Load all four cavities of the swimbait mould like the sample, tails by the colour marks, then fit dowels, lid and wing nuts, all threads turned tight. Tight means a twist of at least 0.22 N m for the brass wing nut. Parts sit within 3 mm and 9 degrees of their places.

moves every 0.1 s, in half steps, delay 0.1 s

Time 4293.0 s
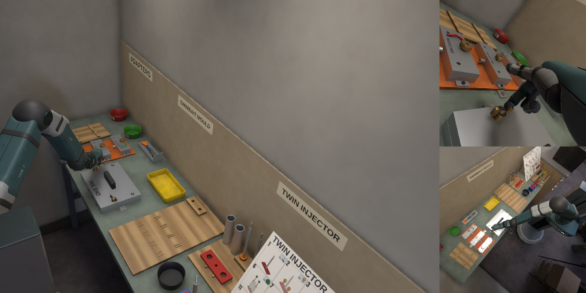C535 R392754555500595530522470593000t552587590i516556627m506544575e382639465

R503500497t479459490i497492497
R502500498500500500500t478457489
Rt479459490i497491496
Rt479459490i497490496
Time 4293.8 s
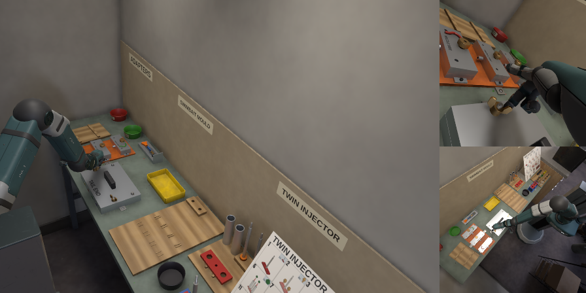C535 R393754553500595531522470593000t552587590i516554626m506544575e383638464

R497500478t478457489
R497500478t479458489
R498500482t479459490
Rt478457489i499487495
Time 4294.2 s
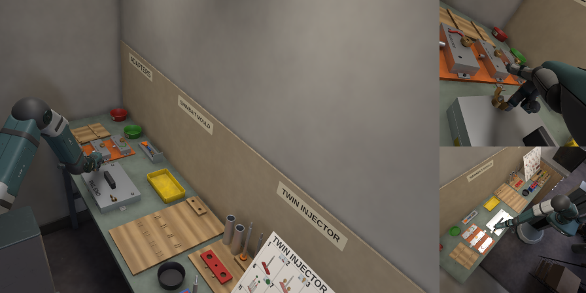C535 R393754549500595531522470593000t552587590i516554626m506544575e383636463

R499500496500500500500t479459490i499487495
Rt479458489
Rt478458489
R496498501t479459490i500489496
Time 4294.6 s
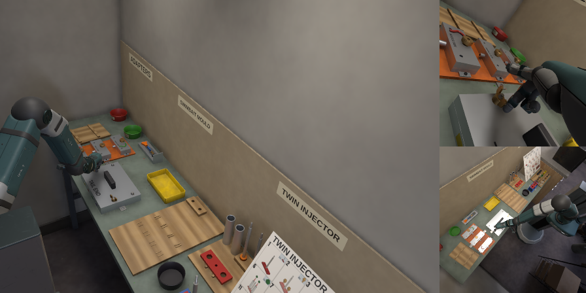C535 R393754548500595531523470593000t552587590i517550625m506544575e383636463

R490500500500498500500t479459490i499489496
R484500501t477458489i499490496
R480500500500496500500t477458489i498483492
R482500502t479459490i497482492
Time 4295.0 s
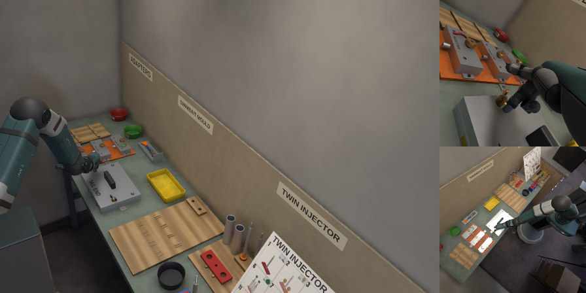C535 R390754548499595531521470593000t553587590i519549625m506544575e382636463

Rt478460490
R496498501t475459489i493500499
Rt476461490i492506501
R500500500t477461490i492506502
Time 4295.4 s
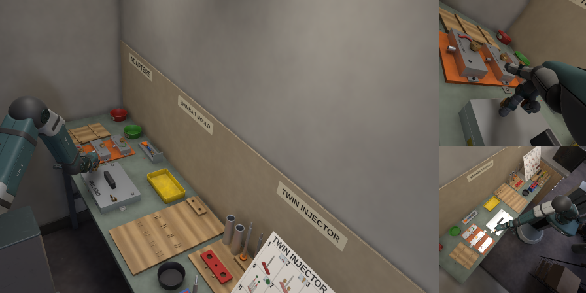C535 R389754548499595531520470593000t554586590i520543623m506544575e381636463

R497500503500500500500t477459489i494501500
R490500508500498500500t478460490i494500500
R483500514500496500500t479460490i495500499
R483500518t477458489
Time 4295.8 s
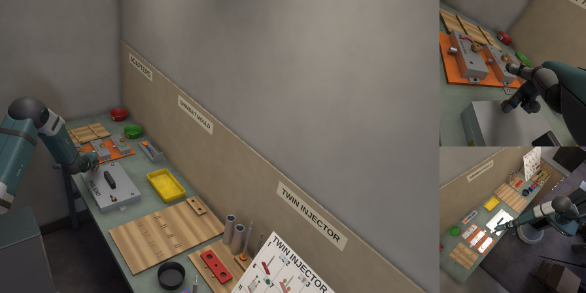C535 R388754549499595531520470593000t553587590i517550625m506544575e381636463

R489500517500498500500t477459489i495501499
R494500509t479460490i495498499
Rt479460490
Rt479460490
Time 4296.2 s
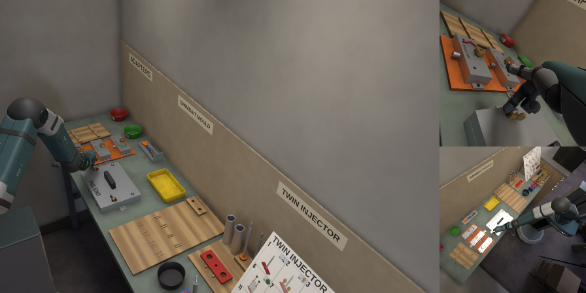C535 R386754552498595531518470594000t553587590i517551625m506544575e380637464

Rt479459490
R501500506t478458489i496496498
R501500514t479460490
R503500522t479460490i496496498
R507500523t477458489i495501499
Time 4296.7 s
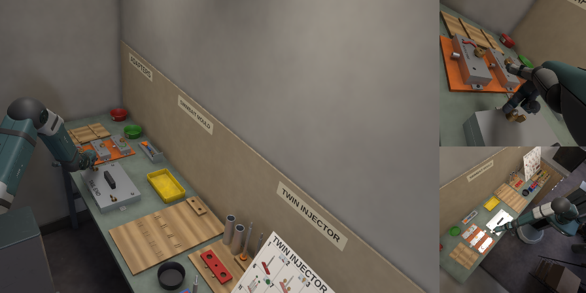C535 R386754553498595531518470594000t553587590i517549624m506544575e380637464

R508500517t477458489
R506500509t479459490i496496498
Rt479460490i495496499
Rt478458489i496494498
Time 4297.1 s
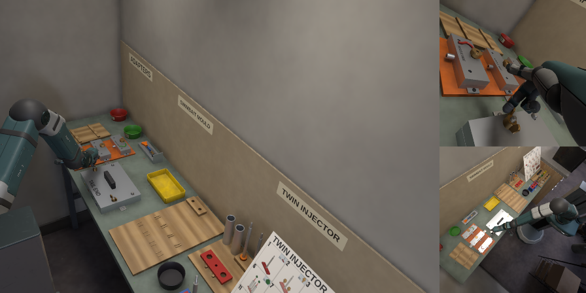C535 R387754556499595531518470594000t552587590i517549624m506544575e380639465

Rt479459490
Rt479460490i496494497
R505500503t477458489
R514500507500502500500t479459490
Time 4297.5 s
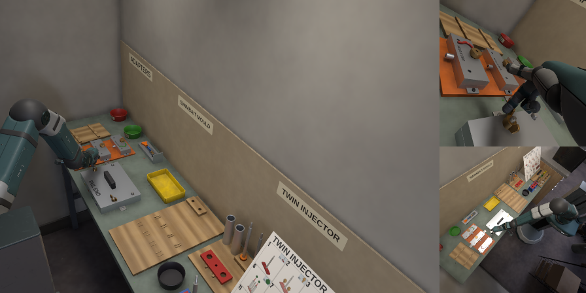C535 R387754556499595531518470594000t552587590i517549625m506544575e380639465

R520500508500504500500t479460490i496495498
R521500504t477458489i496495498
R515500501500502500500t477458489i497494497
R508500500t479460490i499491496
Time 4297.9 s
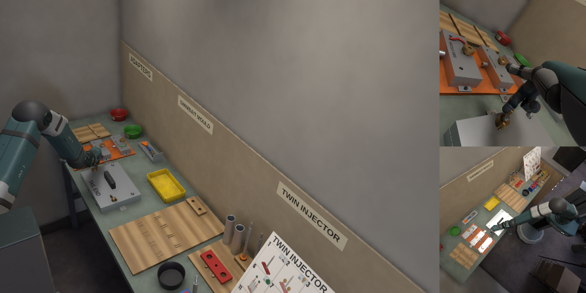C535 R390754557499595531520470593000t553587590i517549625m506544575e381640465

Rt479459490
Rt479459490
Rt479459490i499492497
R505500497500502500500t478458489
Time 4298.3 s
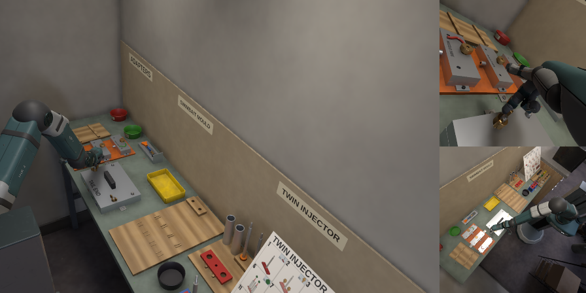C535 R391754558499595531521470593000t553587590i517547624m506544575e382640465

R513500493t479460490i497486493
R518500488500504500500t479460490
R517500484t477458489i495486493
R511500483t475459489
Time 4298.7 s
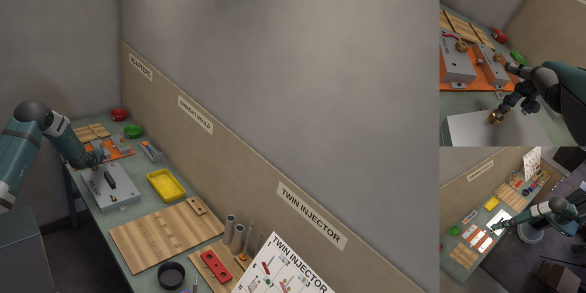C535 R393754557500595531522470593000t556586590i525544624m506544575e383640465

Rt476461490i489488493
Rt476461491i489487493
Rt474459489
Rt476461490i490487493
R499500488t476461491
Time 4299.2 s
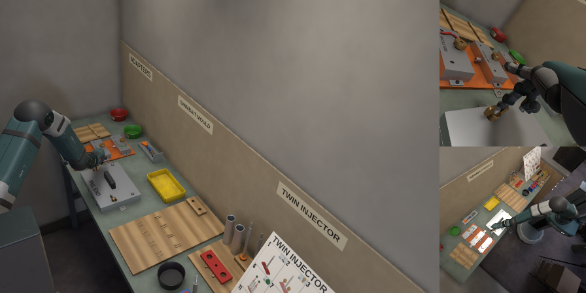C535 R394754556500595531523470593000t556586590i526547625m506544575e383639465

R499500478t474460490
R498502472t476461490
R495502468t474460490
R496502472498500500500t474459489i486481491
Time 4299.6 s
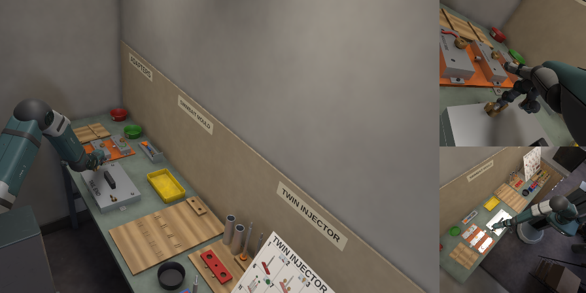C535 R394754553500595532523469592000t556586590i530553626m506544575e383638464

Rt474459490
R497504484t475461491i485485494
Rt475461491i484478491
Rt476461491i488483493
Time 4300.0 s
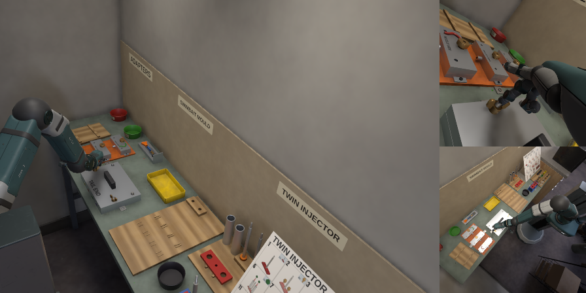C535 R392754552500595532523469592000t554586590i523559628m506544575e383637463

R508504488t477459490i492475490
Rt477460490i490483494
Rt477460491i493476490
Rt477460490i494477491
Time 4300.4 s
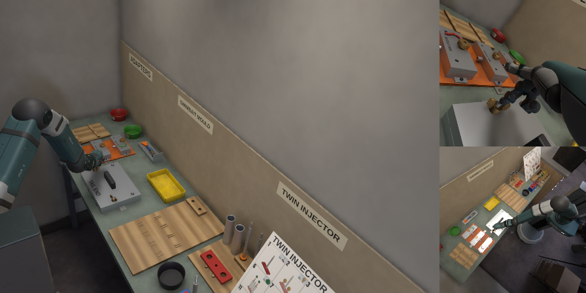C535 R392754552500595532522469592000t554586590i521559628m506544575e383637463

Rt477460490i497477491
Rt476460490i488477490
Rt477460490
Rt477459489
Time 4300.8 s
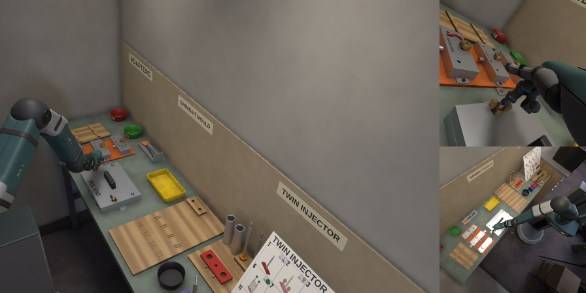C535 R393754552500595532523469592000t555586590i527557627m506544575e383637463

R497504484t474459489i485478490
R494504481t473459489i485485494
Rt475461491i485479491
Rt475460490i487475490
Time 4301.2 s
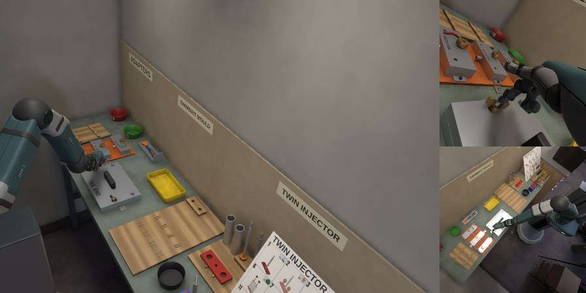C535 R393754551500595532523469592000t554586590i523561628m506544575e383637463

R508504488t476458489
Rt475460490i485482493
R494504483t474458489i484484494
R498504482t476460490
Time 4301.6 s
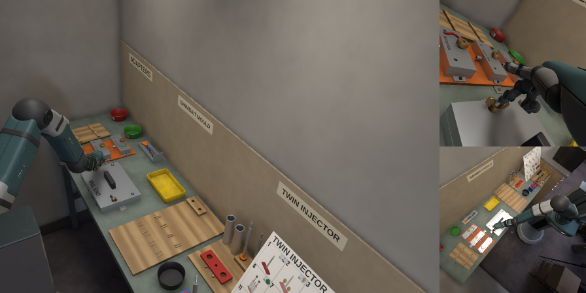C535 R393754551500595532523469592000t554586590i523561628m506544575e383637463

R506506482t477457489i501474492
R506506478t479459490i502476493
Rt479458489
R506506480t479459490i501476493
